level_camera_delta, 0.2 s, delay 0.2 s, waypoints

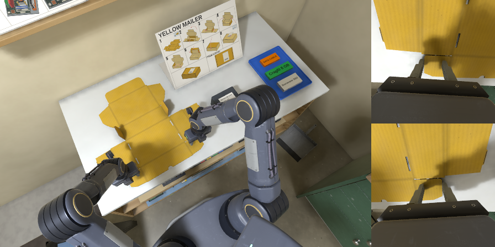R 13 1063 377, -6 100 -4, 85 7 51, 46. L -274 1062 205, 7 100 4, 85 -8 51, 46. Base. Camera 1078, -3 92 40, 100 3 0

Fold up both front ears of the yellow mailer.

R485464491499500502498 L514462507501500499498 B500501500
